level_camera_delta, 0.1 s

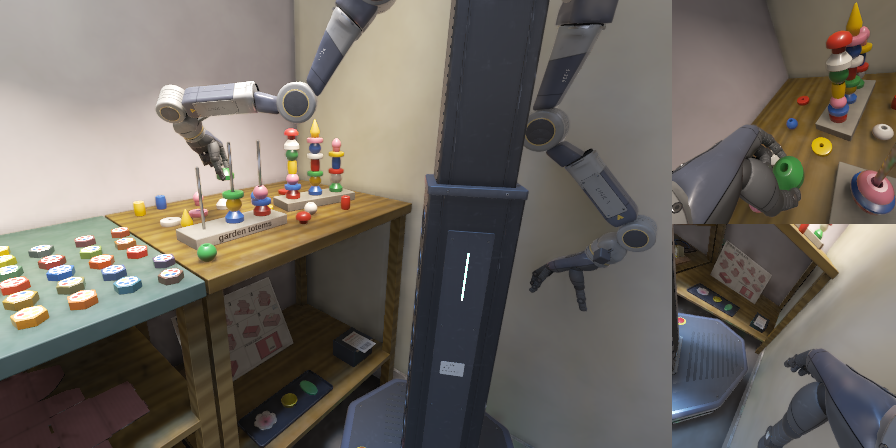R 579 466 799, 0 100 0, -62 0 78, 96, tips 15 -12 123, 21 106 124, 4 106 125, -13 107 122, -28 104 102. L -321 194 1012, 31 95 4, 6 3 -100, 29, tips 15 -16 124, 15 -74 125, 7 -45 63, -11 -42 56, -22 -42 51. Base. Camera 1172, 0 32 95, 100 -1 0

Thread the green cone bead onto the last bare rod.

L488491494501482500485t501482497i502518496m500500500r500500500l500500500 B500500500
